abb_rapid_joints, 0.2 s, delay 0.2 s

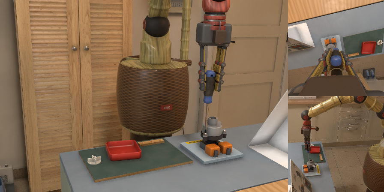R joints 7 27 23 70 0 61 -2, 701 -76 241, -3 1 -100, -8 -100 -1, 30. Torso joints 257. Base. Camera 1520 -568 445, -91 32 -26, 32 95 2
MoveAbsJ [6.7,27.2,23.2,70.3,0.4,60.8,-2.1], vmax, fine, tool0;
g_MoveTo 30.4;
Set_torso [256.8];
Set_base [0.0,0.0,0.0];

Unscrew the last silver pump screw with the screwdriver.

MoveAbsJ [5.9,26.7,23.6,71.0,-1.2,59.8,-55.2], vmax, fine, tool0;
g_MoveTo 21.0;
Set_base [0.2,-0.2,0.0];
